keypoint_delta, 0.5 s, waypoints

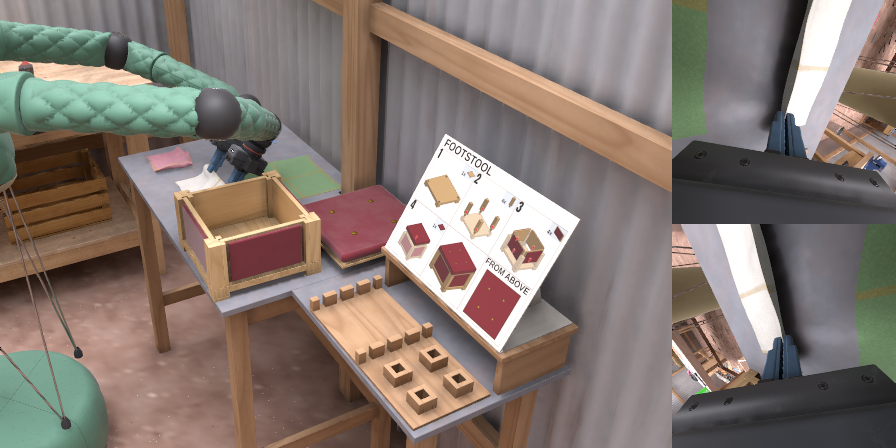R -298 1061 1881, -51 82 -28, 72 58 39, 2. L -365 1060 2002, -51 81 -28, -72 -58 -38, 2. Base. Camera 1103, 0 53 85, 100 -1 0

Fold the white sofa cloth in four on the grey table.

R518519510505503503498498499 L518520510504503503498497499 B500500500
